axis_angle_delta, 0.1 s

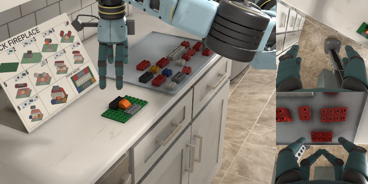R 149 -623 965, 0 0 -100, -42 -91 0, 81, tips 18 -49 131, 19 49 131, -19 5 131, -19 -5 131. L 452 289 1274, 0 0 -100, 0 -100 0, 112, tips 19 66 131, 19 -66 131, -19 -66 131, -19 66 131. Base. Camera 315 1206 1726, 8 -87 -48, -100 -8 -1

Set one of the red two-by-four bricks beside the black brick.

right position: 0.0 0.1 -0.3; gripper: 8.0; thumb: 0.0 0.3 0.0; index: 0.0 -0.2 0.0; middle: 0.0 -2.8 -2.1; ring: 0.0 2.9 -2.1
left position: 0.0 0.0 0.0; rotation: -0.91 0.41 0.00 0.1
base: 0.0 0.0 0.0
